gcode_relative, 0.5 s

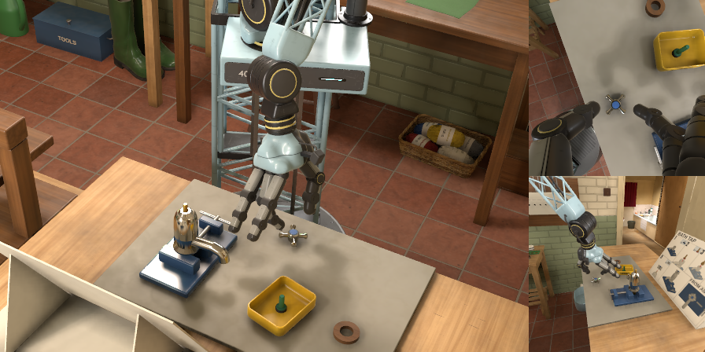R 608 72 81, 26 20 -94, 68 -73 4, 56, tips 0 -41 176, 30 125 157, 0 39 178, -30 124 157. Base. Camera 1825 45 1144, -78 -2 -63, -6 100 4

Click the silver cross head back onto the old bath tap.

G91 G1 X-0.5 Y1.2 Z-19.8 A0.3 B-0.7 C2.0 S56.4
